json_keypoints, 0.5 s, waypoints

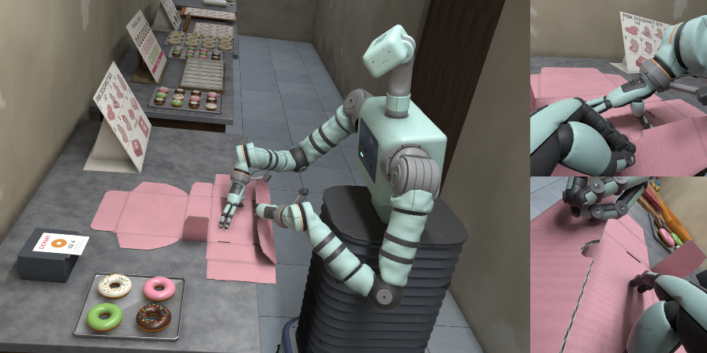R 475 -31 797, 1 0 -100, 41 91 0, 81, tips 13 -31 89, 18 110 90, 3 113 89. L 385 23 863, -14 -80 -59, -98 18 -1, 0, tips 12 -33 104, 18 -40 105, 3 -40 104. Base. Camera 612 1311 1676, -14 -87 -47, -99 9 13
{"right": {"points": [473.6, -31.3, 917.4, 454.0, -77.1, 797.2, 495.5, 14.5, 797.5], "thumb": [13.2, -31.3, 88.9], "index": [18.4, 109.6, 90.0], "middle": [3.1, 113.3, 89.3]}, "left": {"points": [401.5, 118.2, 934.0, 375.2, 24.3, 863.3, 394.9, 20.8, 863.4], "thumb": [11.9, -33.4, 103.6], "index": [18.3, -40.1, 104.8], "middle": [3.4, -39.6, 104.3]}, "base": [0.0, 0.0, 0.000]}

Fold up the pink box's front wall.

{"right": {"points": [475.9, -28.0, 906.1, 453.3, -79.4, 788.7, 494.2, 12.4, 783.8], "thumb": [12.8, -30.9, 88.7], "index": [17.8, 108.2, 91.1], "middle": [6.2, 91.5, 98.4]}, "left": {"points": [393.3, 122.4, 932.8, 367.3, 25.4, 866.4, 387.0, 22.2, 866.4], "thumb": [12.2, -37.0, 102.8], "index": [19.1, -41.5, 104.9], "middle": [3.4, -41.1, 104.8]}, "base": [-0.1, 0.0, 0.000]}
